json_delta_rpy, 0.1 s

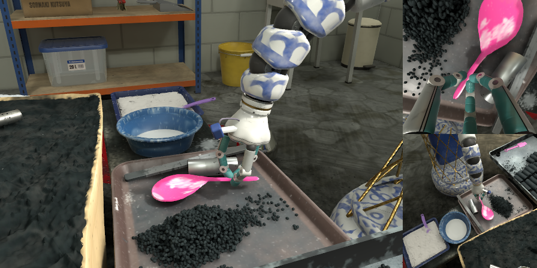R 584 -76 37, 23 -3 -97, -12 -99 0, 3, tips 0 -15 146, 5 4 146, -6 5 144. Camera 839 510 454, -27 -85 -45, -95 30 0

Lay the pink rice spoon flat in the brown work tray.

{"arm": {"position": {"x": 0.1, "y": -0.3, "z": -2.9}, "rotation": {"roll": 0.0, "pitch": -0.1, "yaw": 0.0}, "grip": 0.01}}
